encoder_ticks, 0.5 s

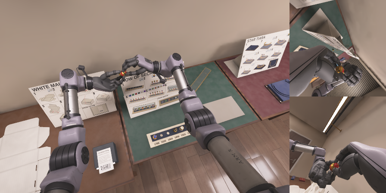R joints 49 7 48 109 -81 -73, 659 -57 377, 7 93 -36, 24 33 91, 11, tips 15 33 124, 22 60 125, 5 58 124, -12 43 56, -28 40 51. L joints 52 -5 50 72 -91 100, 660 -29 366, -3 -92 38, -2 39 92, 22, tips 15 -29 124, 22 -65 125, 5 -66 125, -11 -40 66, -27 -37 59. Torso joints 581. Base. Head -17 60. Camera 223 -20 877, 47 -15 -87, -30 -96 0
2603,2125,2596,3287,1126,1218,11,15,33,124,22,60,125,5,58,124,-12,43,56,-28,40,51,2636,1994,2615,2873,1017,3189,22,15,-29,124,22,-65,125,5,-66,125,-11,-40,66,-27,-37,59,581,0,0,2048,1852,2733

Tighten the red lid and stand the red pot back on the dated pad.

2582,2126,2636,3279,1151,1259,0,16,43,121,22,54,123,5,53,122,-12,42,56,-28,40,51,2619,1993,2647,2870,1029,3183,3,16,-39,121,22,-59,124,5,-61,123,-11,-40,60,-27,-37,54,581,0,0,2048,1852,2733
